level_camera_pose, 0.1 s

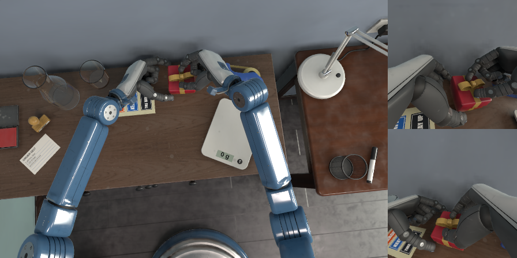R -36 999 349, -70 72 -5, -8 -1 100, 18, tips 24 38 176, 22 93 177, 9 62 103, -14 57 92, -30 56 83. L -92 1038 345, 75 66 7, 9 0 -100, 69, tips 20 -6 176, 21 -130 178, 9 -63 94, -14 -60 81, -32 -59 73. Camera 1069, 0 99 16, 100 0 0
R491750337430572495492499600018t500500500i500500500m500500500r500500500l500500500 L477760336575566507509500400069t500500500i500500500m500500500r500500500l500500500

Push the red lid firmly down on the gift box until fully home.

R492742337431572495492500600023t498496501i499505501r500500499 L473755336575566506508500400081t501508500i501495500m500500508r500503506l502503507
